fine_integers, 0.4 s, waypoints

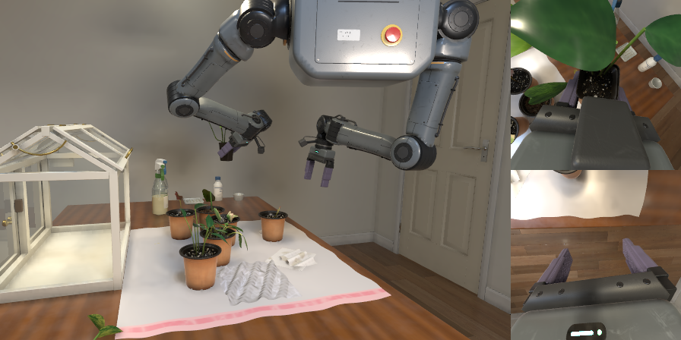R 385 21 198, 4 16 -99, 87 48 12, 94. L 510 379 282, 32 70 -64, 91 -41 0, 51. Base. Camera -885 226 405, 99 2 -14, 2 -100 2
38539,2094,19832,-15624,-26628,-2534,9400,50957,37925,28207,-20973,-13522,-9795,5115,0,0,0

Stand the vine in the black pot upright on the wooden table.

38437,2082,19798,-15623,-26626,-2513,9400,50878,37968,28177,-20986,-13516,-9786,3600,9411,467,-523
